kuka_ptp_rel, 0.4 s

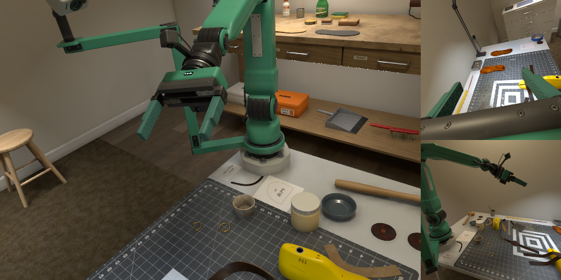R joints 26 -10 112 10 -172, 461 -225 436, 84 -41 -37, -48 -87 -12, 110. Camera 904 -159 685, -85 -2 -53, 7 99 -14

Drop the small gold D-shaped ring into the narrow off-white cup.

PTP_REL {A1 0.74, A2 -0.61, A3 1.79, A4 0.30, A5 0.09}
GRIP(70.0)
